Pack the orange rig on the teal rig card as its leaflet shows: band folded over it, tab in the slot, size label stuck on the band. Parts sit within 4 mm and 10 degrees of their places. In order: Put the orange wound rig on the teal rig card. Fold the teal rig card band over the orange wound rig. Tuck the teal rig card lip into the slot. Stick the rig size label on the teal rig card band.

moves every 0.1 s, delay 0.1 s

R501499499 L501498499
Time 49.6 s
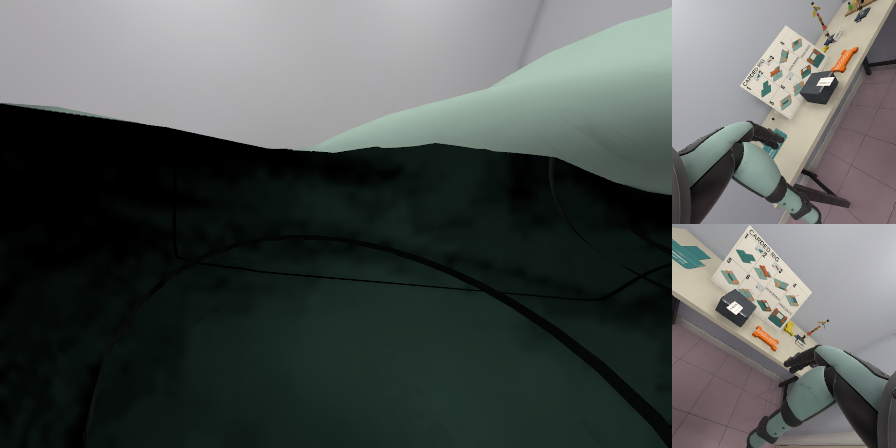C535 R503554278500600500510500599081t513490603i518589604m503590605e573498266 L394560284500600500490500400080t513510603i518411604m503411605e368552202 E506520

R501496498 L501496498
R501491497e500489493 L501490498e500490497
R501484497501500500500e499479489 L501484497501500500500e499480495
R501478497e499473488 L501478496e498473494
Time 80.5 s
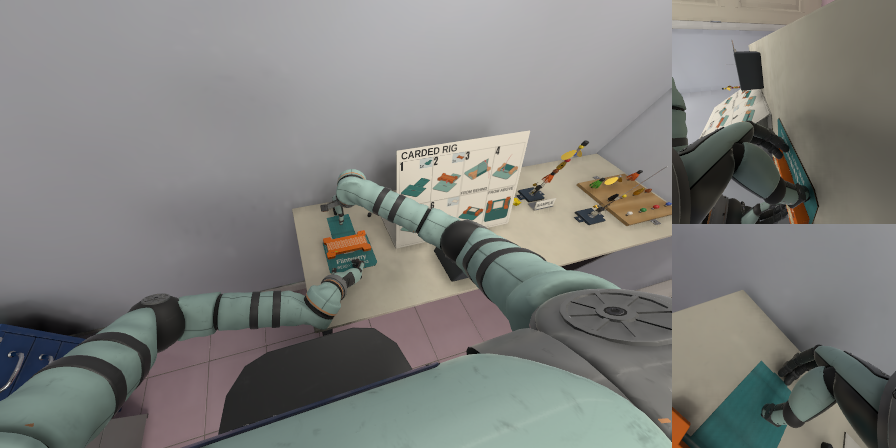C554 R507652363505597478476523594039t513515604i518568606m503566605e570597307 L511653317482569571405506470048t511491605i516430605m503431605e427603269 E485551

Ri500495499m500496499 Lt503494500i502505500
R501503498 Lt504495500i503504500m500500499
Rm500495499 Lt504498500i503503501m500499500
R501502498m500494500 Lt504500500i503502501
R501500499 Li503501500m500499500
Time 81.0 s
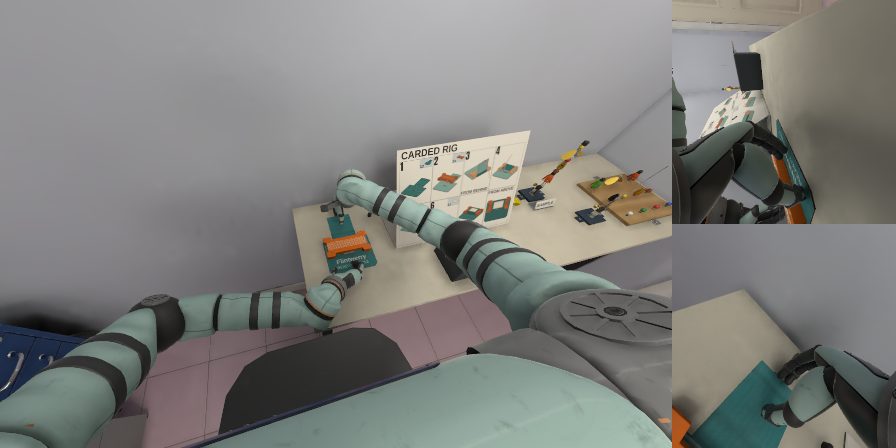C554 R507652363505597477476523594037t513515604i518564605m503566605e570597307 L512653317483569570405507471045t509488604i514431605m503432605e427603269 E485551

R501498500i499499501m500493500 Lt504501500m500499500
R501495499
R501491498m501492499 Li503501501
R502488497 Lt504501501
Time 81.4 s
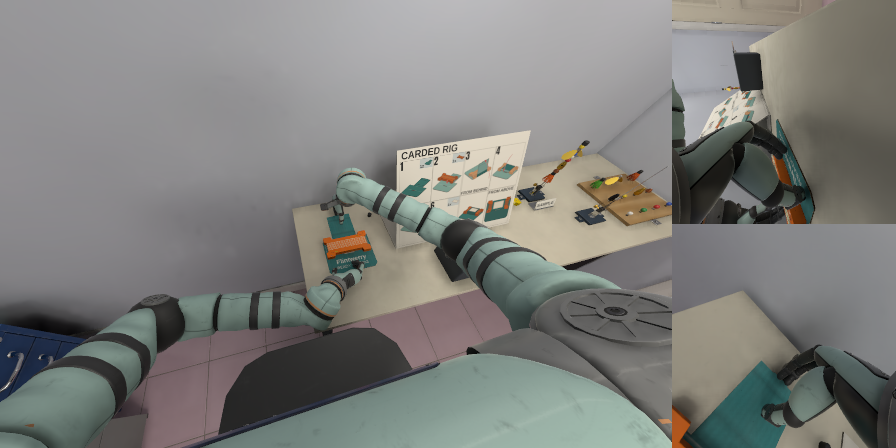C554 R507650363505597477476524594037t513515604i517563606m503566606e570596307 L512653317483569570405507470045t509489604i514430604m503431605e427603268 E485551

R502486496e506494503
R501486495m500491497
R502487494i501500499 Lt504502500
R502488493m500490497 Li503500501
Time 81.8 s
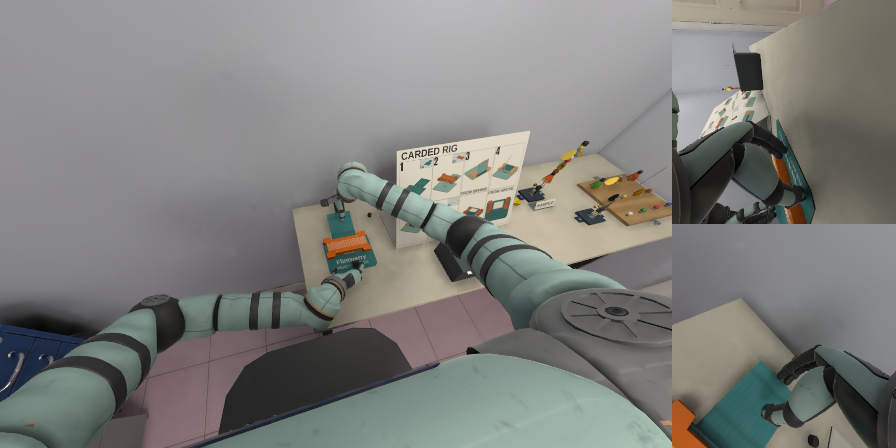C554 R508644362505597477476523594036t513515604i517563606m504565606e572594308 L512654317483569570405507471045t508489604i514431605m503431605e427603268 E485551

R502490492498500499500
R502491493496500499500m499490498 L497507502
R502492493495500499500
R503492492495500499500
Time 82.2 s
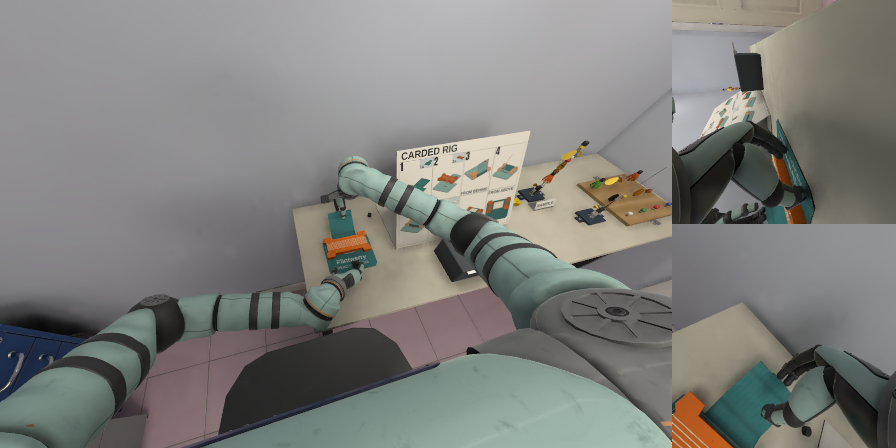C554 R508639359506596474476527593034t513515604i518563605m503561605e574593309 L512654317484569571405507471045t509489604i514430605m503431605e427603269 E485551

R502495496496500499500
R501500504
R499506511502501500500m500499500
R498513513505501501500m500504501
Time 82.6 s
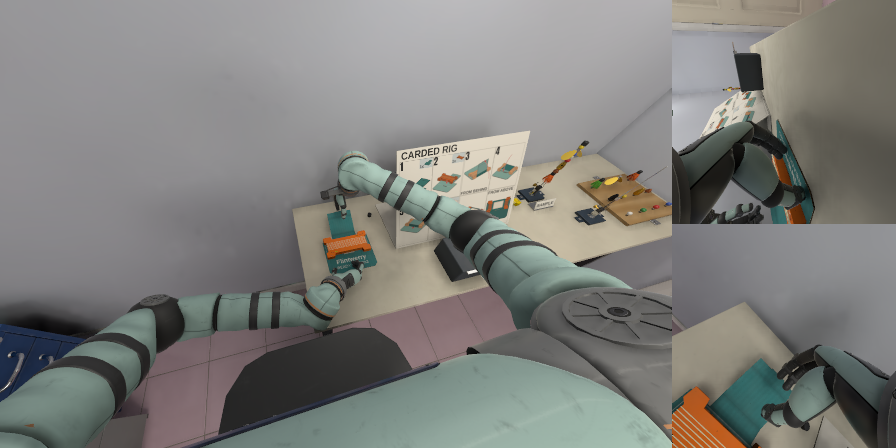C554 R508639361507596472476528593031t513515604i518563605m503556603e572592310 L511654317484569571405507471045t509489604i514430605m503431605e427603269 E485551

R498518512505500501500m500507501
R499521510m500506501
R500520507m500504501
R501518503
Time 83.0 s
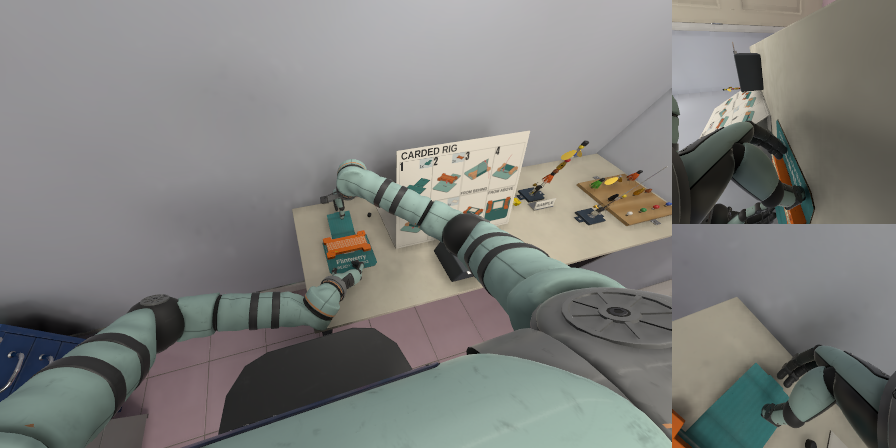C554 R507648365506597476476525594035t513515604i518563605m503562605e569594309 L511654317484569571405507471045t509489604i514430605m503431605e427603269 E485551

R501512501
R500505500
hold
hold
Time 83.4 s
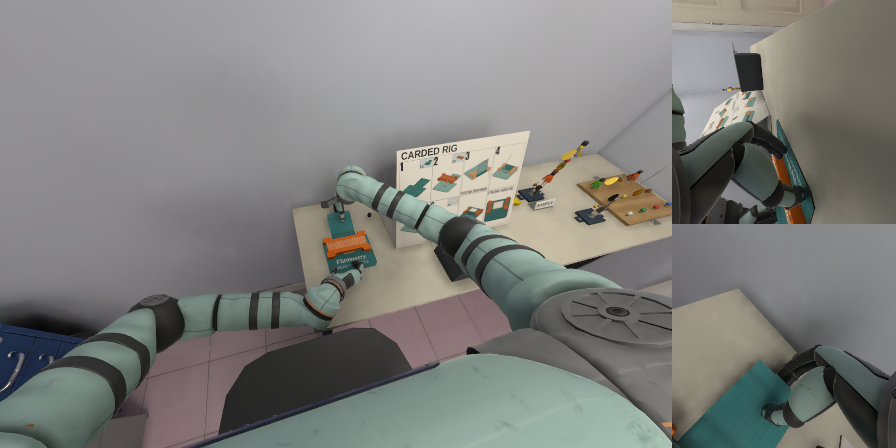C554 R507651366506597477476524594035t513515604i518563605m503563605e568595308 L511654317484569571405507471045t508489604i514430605m503431605e427603269 E485551

hold
R503500496496500499500t500494500i500506500m500506500
R505500492492500498500t500489500i500512500m500512500
R504496491489500498500t500484500i500516500m500516500
R503491491488500497500t500485501i500519500m500518500
